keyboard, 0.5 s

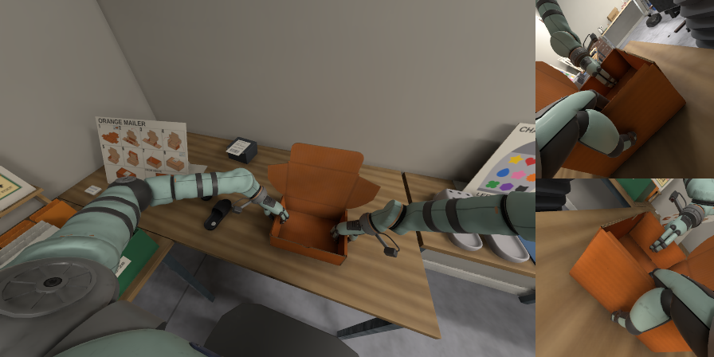R 234 592 276, 0 100 0, -95 0 32, 3, tips 13 31 103, 18 46 104, 4 48 103. L 18 570 344, 13 99 -4, -95 13 30, 10, tips 12 -33 102, 15 -55 105, 3 -56 104. Base. Camera 1426, -2 71 70, 100 2 0

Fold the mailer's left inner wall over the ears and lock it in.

R> x3 L> a1 f16 s1 k2 l4 x10 thumb -3 14 8 index 1 -9 5 middle -1 -4 2
